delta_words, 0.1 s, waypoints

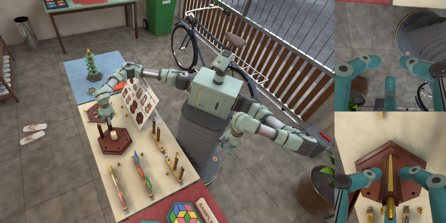R -323 1086 834, 0 100 0, 100 0 -4, 30, tips 0 -23 146, 20 12 147, -21 12 147. L 393 939 562, 0 100 0, -88 0 47, 33, tips 0 24 147, 21 -12 147, -21 -12 147. Base. Camera 1241, 5 76 65, 100 -7 0

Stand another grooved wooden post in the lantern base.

R left 1 up 57 tipaway 0 open 1t500500500i500500500m500501500 L right 0 tipaway 0 close 1t500501500i500500500m500500500 B500500500
